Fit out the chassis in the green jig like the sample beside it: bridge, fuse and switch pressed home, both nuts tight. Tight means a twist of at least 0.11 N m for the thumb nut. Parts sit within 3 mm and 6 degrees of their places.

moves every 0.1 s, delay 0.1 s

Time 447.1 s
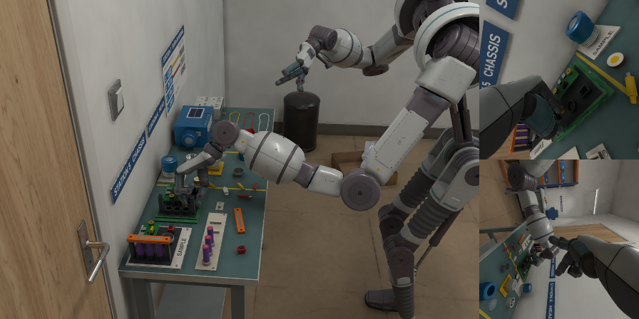C532 R536677671418555482502471404000t581607604i524570656m508555593e646700782 L461742579498588452600499493008t522462653i523421655m508446593e591719563

Rt451443492 L500496500
Rt450443491 L500493500
Rt452445493 L500494500
Rt452445493
Rt451443492 L500500500
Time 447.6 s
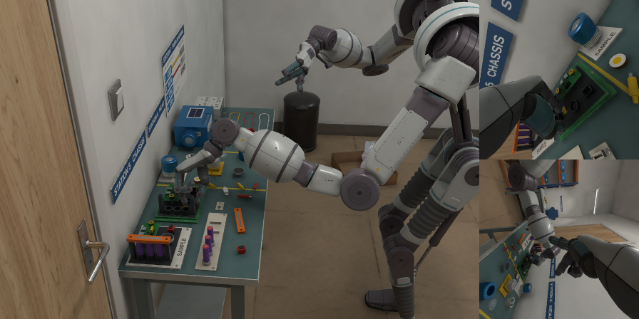C532 R536677671418555482502471404000t581607604i525570656m508555593e646700782 L461740578498588452600498493008t522462653i523421655m508446593e591719563

Rt450443491
Rt454445490i499501500
Rt459448486i499501499 L500498500
Rt461449485i499500499 L500493500
Rt460447484i499499499 L502484500
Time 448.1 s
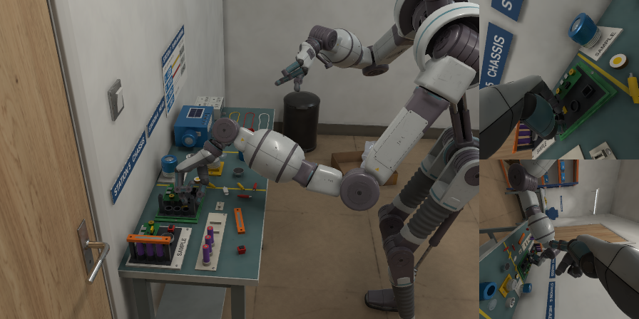C532 R536677671418555482501471404000t575604611i524572657m508555593e646700782 L461739578498588452600498493008t522462653i523421655m508446593e590718563

Rt460447484 L506476500
Rt462449485 L512469499
Rt462449486i498499499 L519465498
Rt460448488 L517472498
Rt458447493 L502493499e496497497
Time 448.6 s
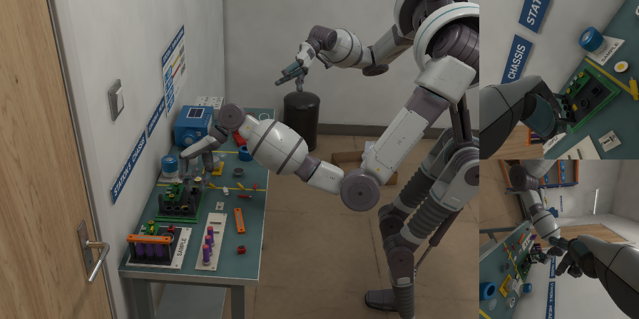C532 R536677671418555482502471404000t581607604i524570656m508555593e646700782 L466725578498588452600499493008t522462653i523421655m508446593e590718561

Rt456445493 L486510501
Rt456445493 L480513502
Rt456446494 L484506502
Rt455446494i498501499 L493501501
Rt453444492
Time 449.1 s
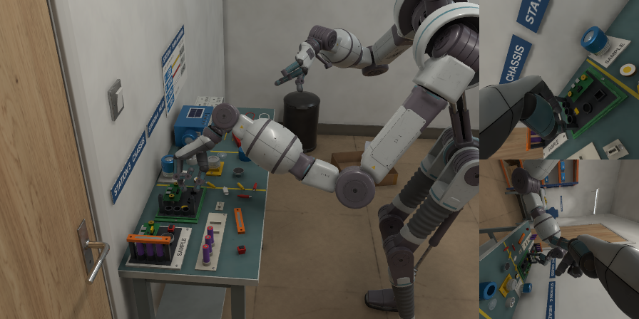C532 R535677671418555482501471404000t581607603i524570656m508555593e646700781 L461728578499588452600498493008t522462653i523421655m508446593e587716562

Rt453443492i499501499
Rt454445493
Rt454445493
Rt454445493
Rt452443492i499501500 Lt500501500i500499500
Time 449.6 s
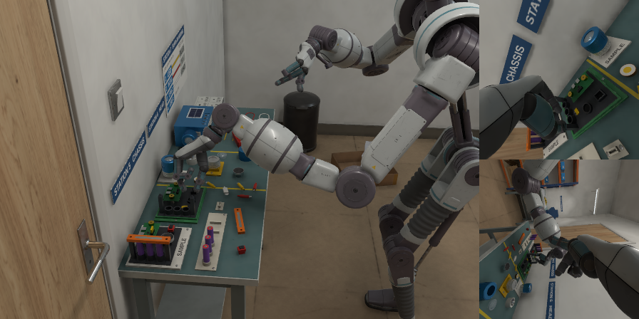C532 R536677671418555482501471404000t581607604i524570656m508555593e646700782 L461728579498588452600498493008t522462653i523421655m508446593e587716562

Rt452443492 Lt500509502i499489502
Rt454445493 Lt499527503i498471502
Rt454445493 Lt500541501i499462500
Rt453444492 Lt500539498i499463496
Rt452443492i500501499 Lt501526496
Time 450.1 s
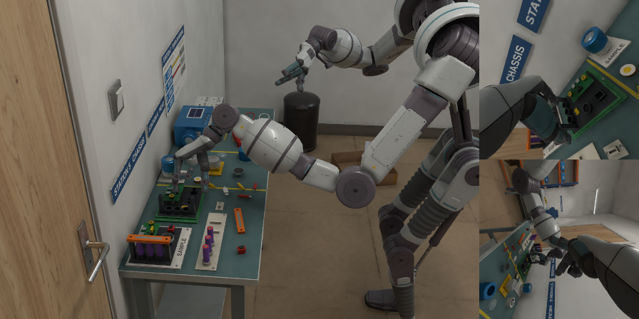C532 R536677671418555482501471404000t581607604i524570656m508555593e646700782 L461728578498588452600498493059t521495656i522387657m508446593e587716562

Rt452443491i500501499 Li500490497
Rt453445493
Rt451443492
Rt453445493
Rt451443492 Li500496499
Rt451443492
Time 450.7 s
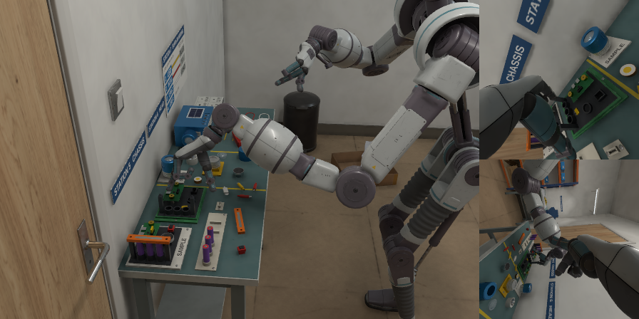C532 R536677671418555482501471404000t581607604i524570656m508555593e646700782 L461728578498588452600498493083t522513652i522374654m508446593e587716562

Rt452444492 Lt500495501i500502500
Rt452445493 Lt500491501i500507501
Rt453445493 Lt500489501i500510501
Rt453445493 L499501499501499500500t499489500i499510500
Rt451443492 L499501499502499500500t499490500i499510500
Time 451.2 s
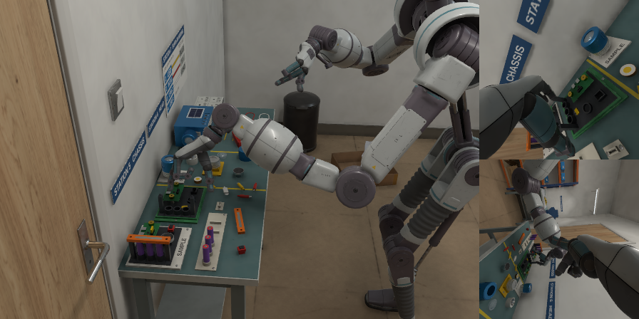C532 R536677671418555482501471404000t581607604i524570656m508555593e646700782 L461728578498588452600498493074t522506653i522378654m508446593e587716562

Rt451443491 L499502499503499500500t500489500i500510500
Rt452445493i500501500 L499502500504500500500t500490500i500510500
Rt452445493 L499503500504499500500t501490495i501510494
Rt451443492 L498503499505499500500t501489487i501510488
Rt452445493i501501500 L498504499505499500500t502491484i503510484
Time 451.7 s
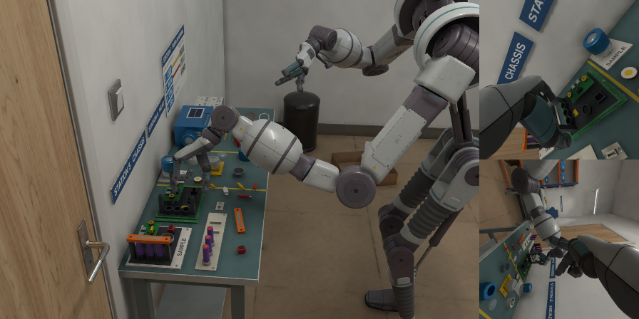C532 R536677671418555482502471404000t581607604i524570656m508555593e646700782 L461729578499590457600499495046t522488652i521397653m508446593e587716562

Rt452444492 L498504499506499500500t501494487i502509487
Rt452445493 L498505500506499500500t501494492i502509493
Rt452445493 L497505499506499500500t500492496i501509498
Rt450443492 L497506499507499500500t501490498i501506500
Rt452444492 L496506499507498500500t500497500i500501499
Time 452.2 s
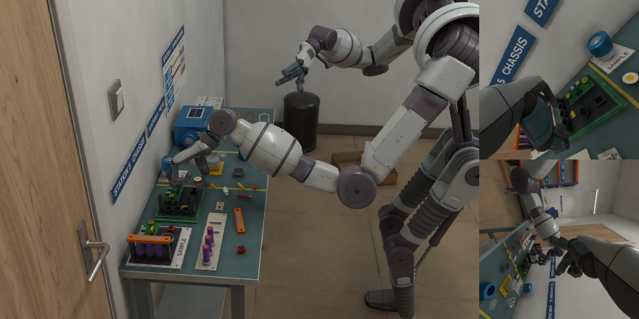C532 R536677671418555482501471404000t581607604i525570656m508555593e646700782 L459731578500594466600499496025t524474634i525413635m508446593e587717563

Rt454446490i499501500 L497507499507498500500t501496498i501508497m500500498
Rt457446485i499501499 L497506499507499500500t500501500i500502500m500500499
Rt461449486i499500499 L497506498507499500500t500498500m500500501
Rt460447484 L497506499506499500500t500494498i500504499m500500499
Rt460448487i499499499 L497507499506498500500t499500500i500499500m500500501
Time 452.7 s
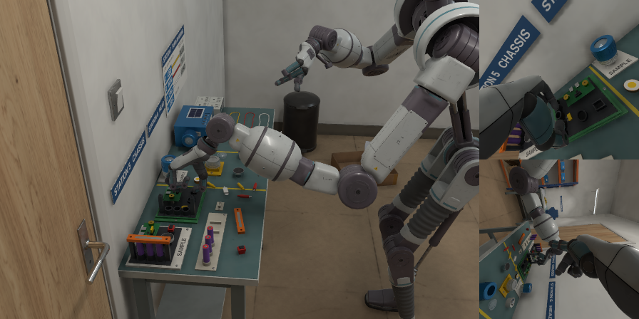C532 R536677671418555482501471404000t575604611i524572657m508555593e646700782 L458734578500597477600499498016t524469633i526419634m508446592e588717564

Rt457446491i498500499 L497507499507498500500t500499500
Rt453444492 L497506499507499500500t500501501m500500501
Rt453444492i499501499 L497505499506499501500
Rt455445493 L498506499505499501500
Rt455445493 L499506499505499500500
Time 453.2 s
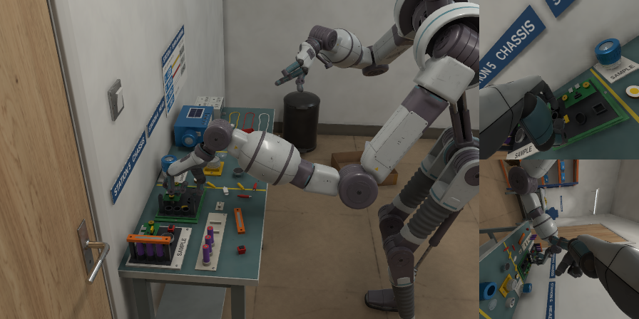C532 R536677671418555482502471404000t581607604i524570656m508555593e646700782 L456737578501599489600499501014t524466633i526418635m508446593e588718565

Rt454445493 L499505499504499500500
Rt452443492 L498504500504499500500
Rt454444492i499501500 L499504500503499500500
Rt453445493 L499503499503499500500
Rt454445492
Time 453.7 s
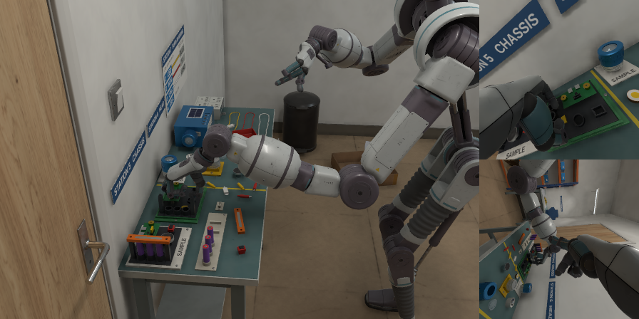C532 R536677671418555482501471404000t581607604i524570656m508555593e646700782 L456740578501600496600499503014t524466633i526418635m508446593e589718566

Rt453445493 L500502499502500500500
Rt453445493i500501499
Rt451443492
Rt453445493
Rt453445493
Rt453444492
Rt453445493 L500502500
Rt451443492 L499508499500500501500
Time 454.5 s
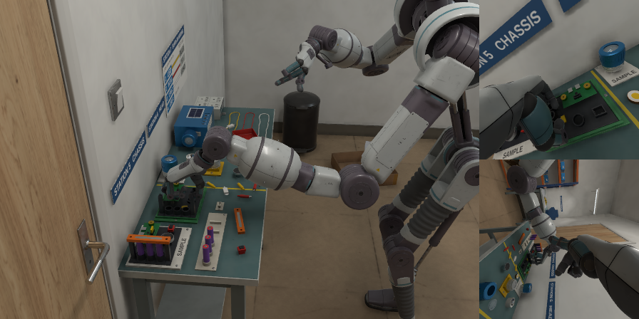C532 R536677671418555482501471404000t581607604i524570656m508555593e646700782 L456741578501600499600499503014t524466633i526418635m508446593e589719566

Rt451443492 L499513498
Rt453445493 L499514497
Rt453444492 L498511497
Rt453445493 L499510498
Rt451443492 L500509499
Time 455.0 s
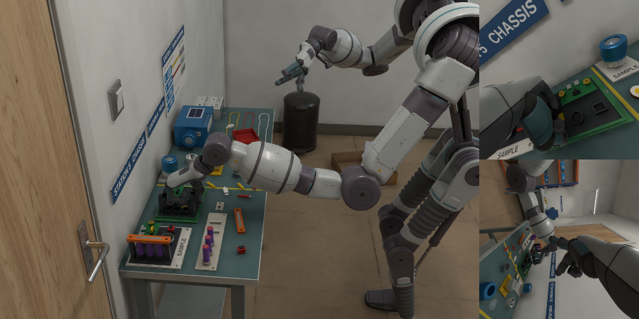C532 R536677671418555482501471404000t581607604i524570656m508555593e646700782 L455746577500600499600500503014t524466633i526418635m508446593e590719566

Rt451443492i500501500 L500507500
Rt452445493 L500505500
Rt452445493 L500504500
Rt452445493 L500503500
Rt451443492i501501500 Li499499501
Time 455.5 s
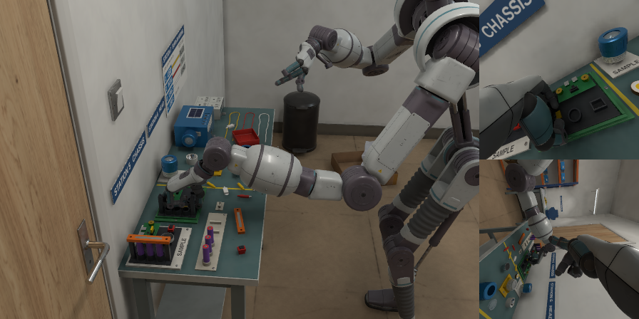C532 R536677671418555482501471404000t581607604i524570656m508555593e646700782 L455749577500600499600500503014t524466633i526418635m508446593e591720566

Rt452445493
Rt452445493
Rt452445493 Li499498501
Rt451443492 Lt500499500i500500501
Rt450443492 Lt500496500i500504501
Rt452444492 Lt500495500
Rt454446490i499501500 Li501504500
Rt457446485i499501499 Li501505500
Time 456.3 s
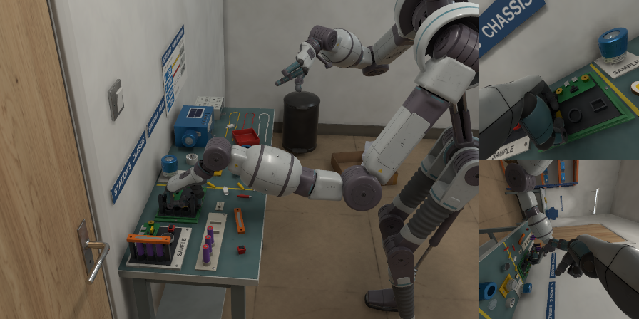C532 R536677671418555482501471404000t576604610i525571657m508555593e646700782 L455749577499600499600501503010t524463633i526421635m509446593e591720566

Rt459447484i499500499 Lt500499500
Rt461449485 Lt500499500i500504501
Rt462449486i499499499 Lt500497500i500504501
Rt460447484 Lt500501500i500500501
Rt460448488i498499499 Lt500499499i500501499m500500498
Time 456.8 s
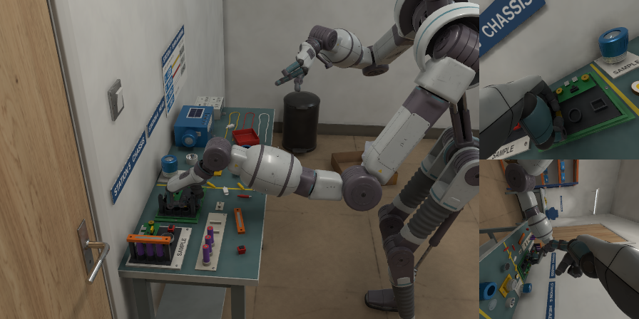C532 R536677671418555482502471404000t577605609i524571657m508555593e646700782 L455749577499600499600501503004t524461633i527426635m509446593e591720566

Rt457446492 Lt500498498m500501496
Rt456446494 L500502500t500496499i500503499
Rt455445493 Lm500500496
Rt455445493i498501499 Lm500500496
Rt455445493 Lm500500496
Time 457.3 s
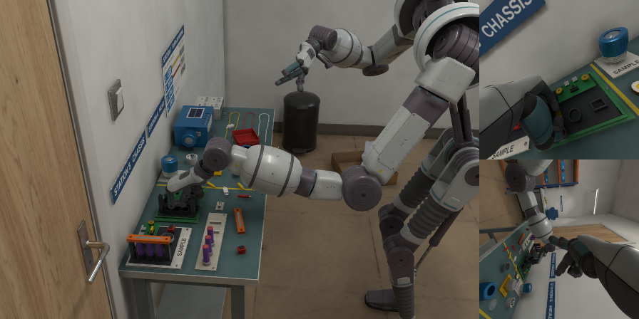C532 R536677671418555482502471404000t581607603i524570656m508555593e646700782 L455749577500600499600500503004t524460633i527426635m509446589e591720566

Rt455445493i499501499 Lm500500496
Rt454445494
Rt452443492 L500501500
Rt454445493 L500499500m500499499
Rt454445493i499501500 L500498500
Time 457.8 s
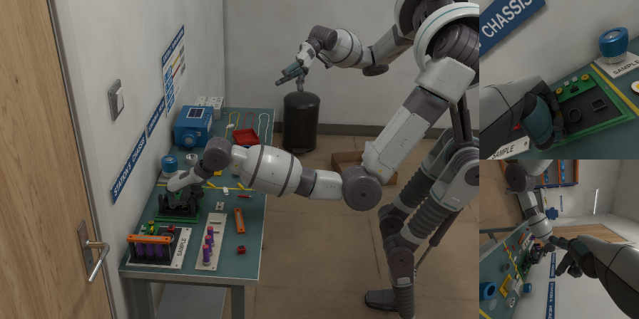C532 R536677671418555482502471404000t581607604i524570656m508555593e646700782 L455749577500600499600500503004t524460633i527426635m509446583e591720566

Rt454445493 L500496500
Rt454445493 L500495500t501496498i501505498m500499498
Rt452443492 L500494500
Rt452443492 L500496500m500499497
Rt453445493i500501499 L500498500
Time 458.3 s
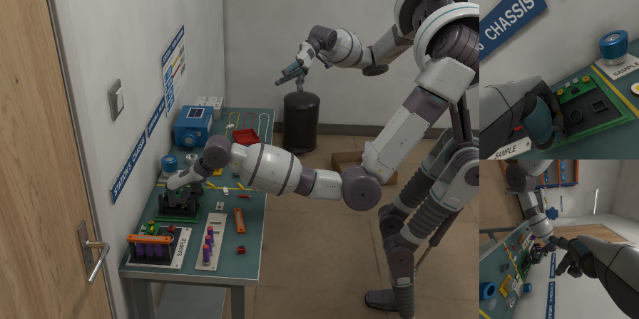C532 R536677671418555482502471404000t581607604i524570656m508555593e646700782 L455747577500600499600500503004t524460633i527427635m509444581e591720566

Rt453445493i500501499
Rt453444492
Rt451443492
Rt451443492 L500500500
Rt453445493
Rt453445493 L500497500
Rt452444492 L500493500
Rt451443492 L504487501
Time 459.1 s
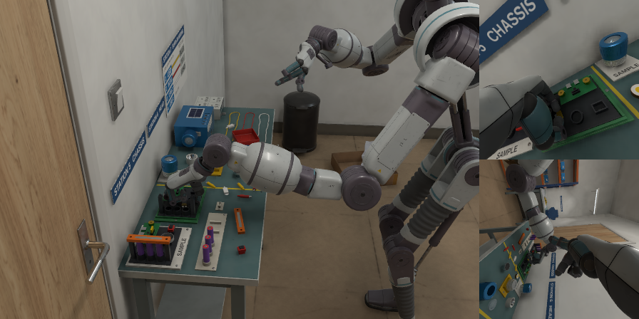C532 R536677671418555482501471404000t581607604i524570656m508555593e646700782 L455746577500600499600500503005t524461633i527427635m509444579e591720566

Rt451443491 L509483502500502500500
Rt452445493 L516483503500503500500
Rt451443492 L521485504500504500500
Rt452445493 L525489505500504499500
Rt455446491 L526492505500505499500
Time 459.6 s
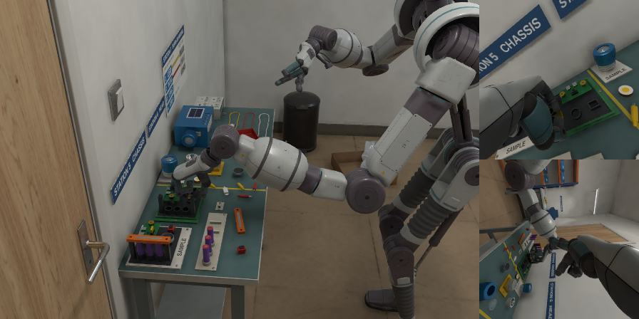C532 R536677671418555482502471404000t577605609i524570656m508555593e646700782 L462738578499600499600501499005t524461633i527427635m509444579e594721564

Rt458446485 L526495505500505499500
Rt459448487i499500499 L527499505500504499500
Rt456446492 L527501506500504499500
Rt455446493 L527505506500504499500
Rt452444492 L524512505500504499500
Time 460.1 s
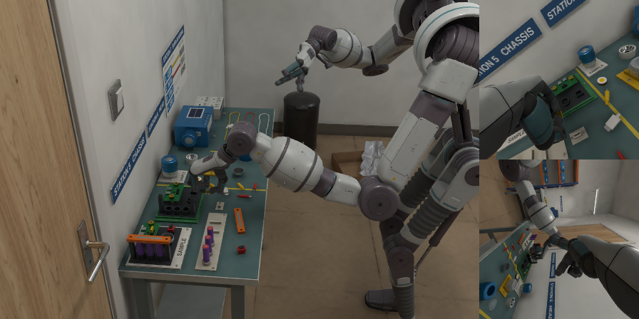C532 R536677671418555482502471404000t581607604i524570656m508555593e646700782 L475737581500600498600500491005t524461633i527427635m509444579e603725561

Rt452443492 L520517504501504499500
Rt454445493i499501500 L513520503501503499500
Rt454445493 L507518501
Rt454445492 L502512501
Rt452443492
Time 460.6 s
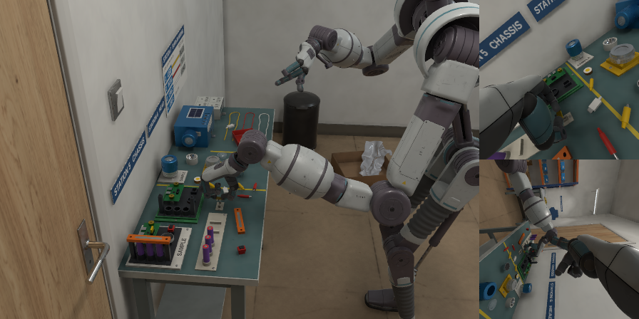C532 R536677671418555482502471404000t581607604i524571656m508555593e646700782 L483745583500600499599499486005t524461633i527427635m509444579e612729559

Rt452443492 L500501500
Rt453445493i500501499
Rt453445493
Rt453444492 L500502500500501500500
Rt451443492 L500505500
Rt451443491 L500508499499501500500
Rt453445493 L500508499
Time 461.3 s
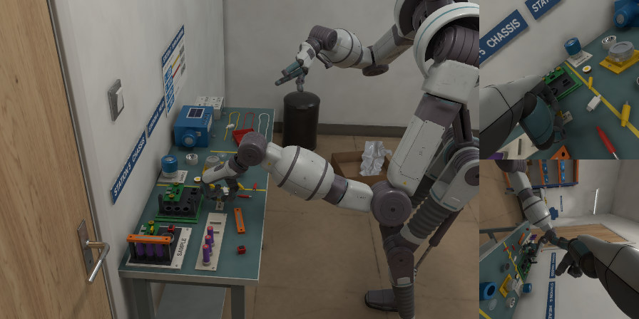C532 R536677671418555482501471404000t581607604i524570656m508555593e646700782 L483746583501600499599499486005t524461633i527427635m509444579e613729559

Rt451443492 L500506500
Rt453445493 L500504500
Rt453444490 L500503500
Rt458446485 L500502500
Rt461449486i499500499
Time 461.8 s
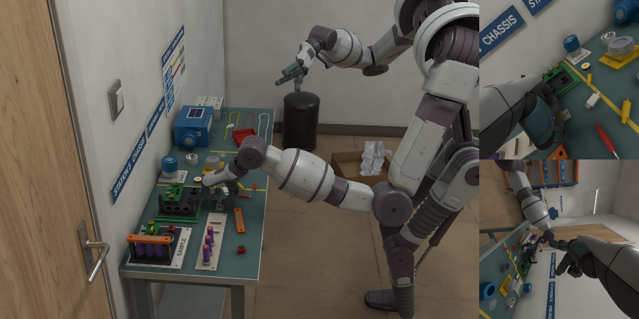C532 R536677671418555482501471404000t575604611i524571657m508555593e646700782 L483749583500600498599499485005t524461633i527427635m509444579e614729559

Rt462449486
Rt458446486i498500499 L500502500
Rt455445491i498500499
Rt455445493
Rt455445493
Rt453444492i499501499 Lt500496500i500503499
Rt453443492 L500501500t500497500m500501501
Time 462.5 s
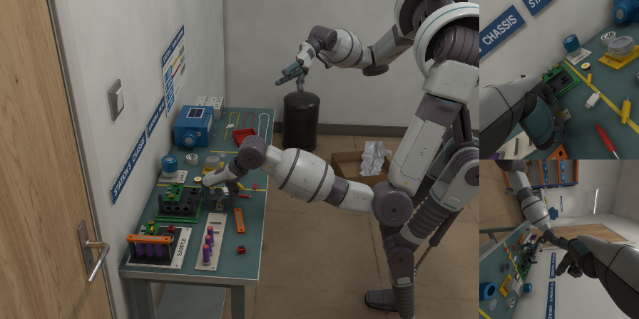C532 R536677671418555482501471404000t581607604i524570656m508555593e646700782 L483749583500600498599499485005t524461633i527427635m509444579e614729559

Rt454445493 Lm500501502
Rt454445493 L500501500t500498499i500502499m500501502
Rt454445493 Lt500499500i500501500m500499500
Rt454445493 Lt500501500i500499500m500499498
Rt452443492
Rt452443491 Lt500502500m500500499
Rt453445493i500501500 Li500499500
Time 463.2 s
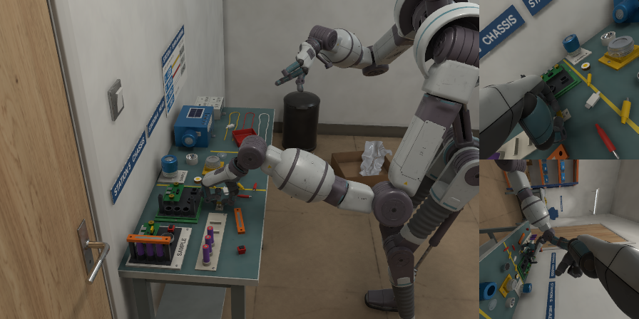C532 R536677671418555482501471404000t581607604i524570656m508555593e646700782 L483749583501600498599499485006t524461634i527426635m509444579e614729559

Rt453445493 Lt500503500i499497500
Rt453445492 Lt500505500i499493500m500501503
Rt451443492 Lt500504500i499493500m500501507
Rt451443492 Lt500502500m500500507
Rt453445493 Lm500500508
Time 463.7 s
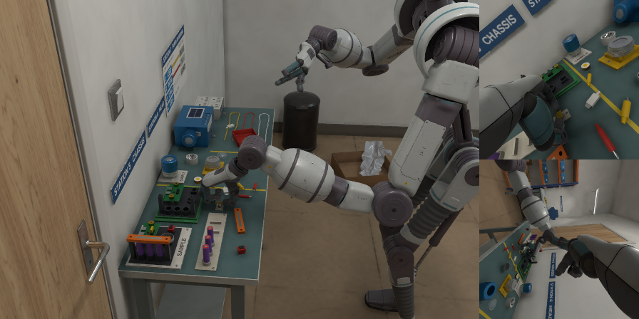C532 R536677671418555482502471404000t581607604i524570656m508555593e646700782 L483749583501600498599499485013t524466633i526420635m509445582e614729559

Rt453445493 Lm500500506
Rt452444492 Lm500501505
Rt451443492
Rt451443491
Rt452445493 Lm500500501
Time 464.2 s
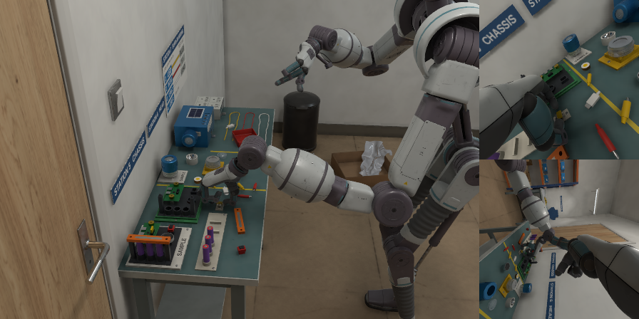C532 R536677671418555482501471404000t581607604i524570656m508555593e646700782 L483749583501600498599499485014t524466633i526418635m509446592e614729559

Rt451443492 L500497500
Rt452445493 L500489500
Rt455446491 L500483501498500500500
Rt458446485 L500484502492500502500
Rt459448487i499500499 L502491504486500504500
Rt456446492i499500499 L502495506482500505500
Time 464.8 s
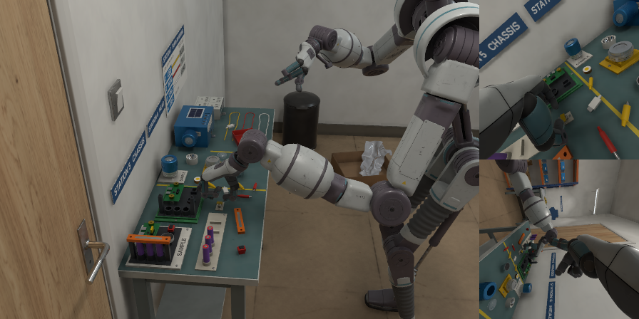C532 R536677671418555482502471404000t580607605i524571657m508555593e646700782 L483744583500600494599499485014t524466633i526418635m509446593e612728558

Rt455446493 L502496507481500505500
Rt453444492 L501496507480500505500
Rt452443492 L502498506480500506500
Rt454445493 L502499506480500506500
Rt454445493 L503499506480500506500
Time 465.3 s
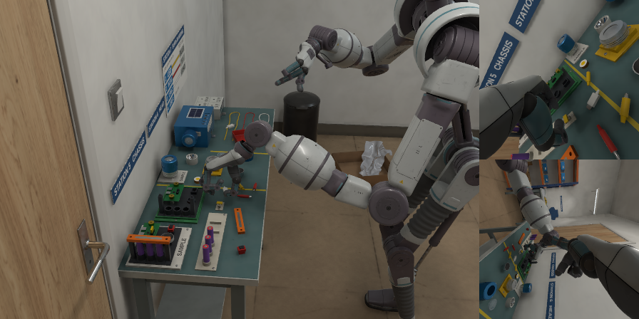C532 R536677671418555482501471404000t581607604i524570656m508555593e646700781 L483741584492593465599503485014t524466633i526418635m509446593e612728558

Rt454445492i499501500 L502499507480500506500
Rt452443492 L502500507480500505500
Rt452443492 L501500506482500505500
Rt453445493i500501499 L501501504484500505500
Rt453445493 L501501503488500504500
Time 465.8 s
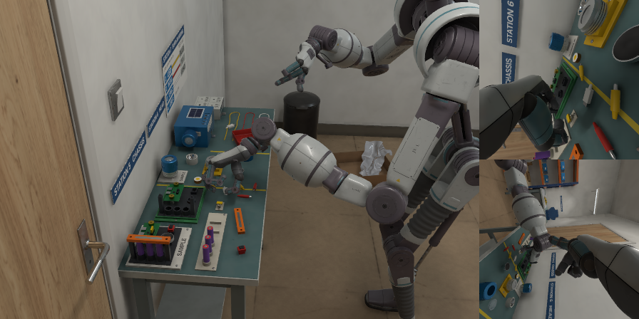C532 R536677671418555482501471404000t581607604i524571657m508555593e646700781 L484740587483573434598507483014t524466633i526418635m509446593e612729560

Rt453444492 L501501502492500502500
Rt451443492
Rt451443491
Rt453445493
Rt451443492
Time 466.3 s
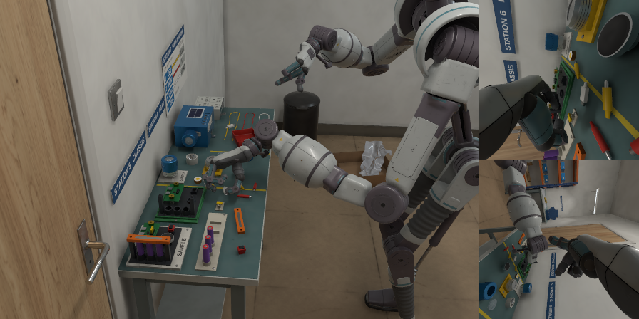C532 R536677671418555482501471404000t581607604i524570656m508555593e646700781 L484740587481564425598509482014t524466633i526418635m509446593e612729560

Rt453445493
Rt453444490 Lt500502503i499496505
Rt458446485 Lt501512513i497484515
Rt461449486i499500499 Lt500529519i496467518
Rt462449486i499500499 Lt501540515i497462511
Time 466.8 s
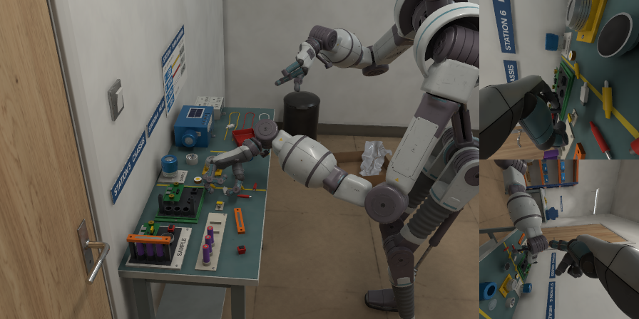C532 R536677671418555482501471404000t575604611i524571657m508555593e646700782 L484740587481564425598509482028t524474643i523406647m509446593e612729560

Rt458446486 Lt498532506i499472502
Rt455445491i498500499 Lt497517499
Rt455445493 Lt497507498
Rt455445493
Rt453444492i499501499
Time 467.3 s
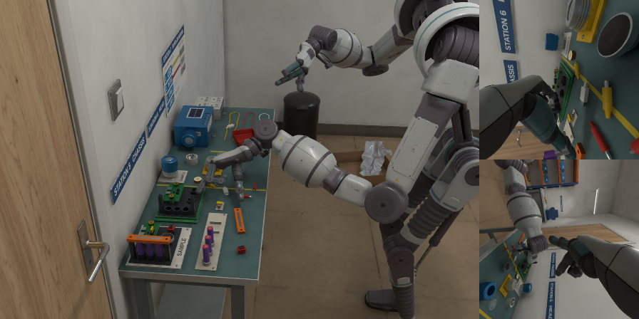C532 R536677671418555482501471404000t581607604i524570656m508555593e646700782 L484740587481564425598509482083t522512652i521371653m509446593e612729560

Rt453443492
Rt454445493
Rt454445493
Rt454445493 Lt500497501i500509502
Rt454445493 Lt500494502i500512502
Rt452443492 Lt500491501i500514501
Rt452443491 L500500500499500501500t500489501i500511500
Rt453445493i500501500 Lt500489500i500510500
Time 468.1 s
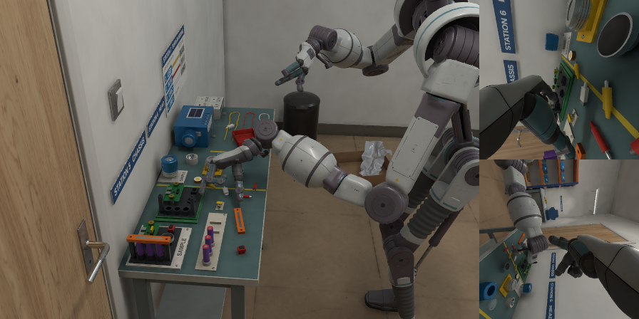C532 R536677671418555482501471404000t581607604i524570656m508555593e646700782 L484740587481564425598509482073t521508653i521384655m509446593e612729560

Rt453445493 Lt500490500i500510500
Rt453445492 L500500500499500500500t500490500i500511500
Rt451443492 Lt500490500i500511500
Rt451443492 L500500500498500500500t500490500i500511500
Rt453445493 L500500500t500491500i501510500
